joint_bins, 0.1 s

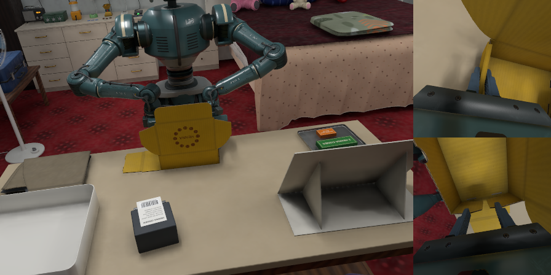R joints 66 36 -84 104 70 -87 -21, 421 -130 882, 0 -1 -100, 100 -3 0, 56. L joints 75 32 -111 111 31 -69 98, 456 94 846, 54 -3 -84, -3 -100 2, 12. Torso joints 442. Base. Camera 1644 -45 1593, -86 8 -51, 13 99 -8

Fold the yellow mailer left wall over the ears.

128 128 128 128 128 128 128 129 128 128 128 128 127 128 128 17 128 128 128 128
